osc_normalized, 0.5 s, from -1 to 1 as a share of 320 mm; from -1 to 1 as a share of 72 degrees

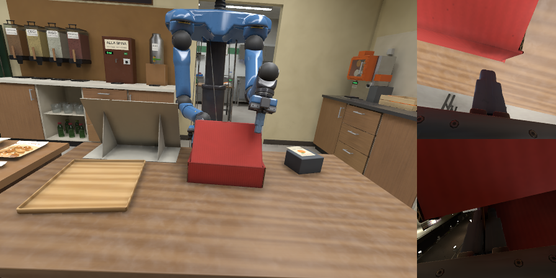R 648 -93 120, 96 -12 -24, 14 99 7, 7. L 701 141 210, 35 -14 -93, 6 99 -12, 0. Base. Camera 1473 -68 424, -95 3 -32, 1 100 6

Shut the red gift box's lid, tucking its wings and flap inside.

[0.000, 0.000, 0.000, 0.000, 0.000, 0.000, 1.00, -0.031, -0.049, -0.074, -0.003, 0.066, -0.005, 1.00, 0.000, 0.000, 0.000]
